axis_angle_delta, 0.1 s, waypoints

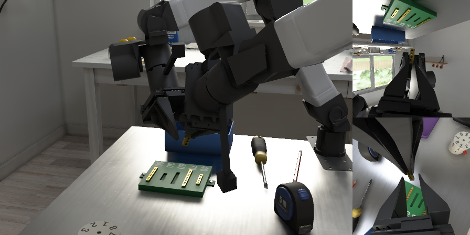R 377 -56 128, -27 58 -77, 87 48 6, 30. L 365 -36 134, 38 -79 -49, 93 33 19, 8. Camera 320 600 375, 10 -94 -32, -99 -11 0

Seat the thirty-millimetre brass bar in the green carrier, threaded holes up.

right position: 0.8 -0.2 -0.2; rotation: -0.08 -0.60 0.79 13.9
left position: -0.1 0.0 -0.4; rotation: 0.39 -0.78 -0.49 38.8; gripper: 0.0
